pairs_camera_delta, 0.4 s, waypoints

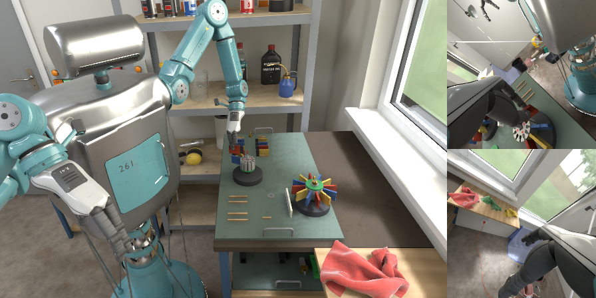R -204 143 486, 6 85 52, 81 26 -52, 96, tips 15 -12 123, 21 106 124, 4 106 125. L 38 -11 1132, 6 86 50, 10 -51 86, 0, tips 15 -37 124, 17 -53 125, 6 -45 63. Base. Camera 1541, -6 -85 -52

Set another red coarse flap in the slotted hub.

R: position x=+1 y=+0 z=+0 | L: position x=-3 y=+20 z=+2 rotation rx=-0.6 ry=-4.3 rz=-2.3 grip=+1 thumb thumb_x=+1 thumb_y=-11 thumb_z=-4 index index_x=+2 index_y=+11 index_z=-4 middle middle_x=+0 middle_y=+0 middle_z=+0 | base forward=+0 left=+0 turn_left=+0.0
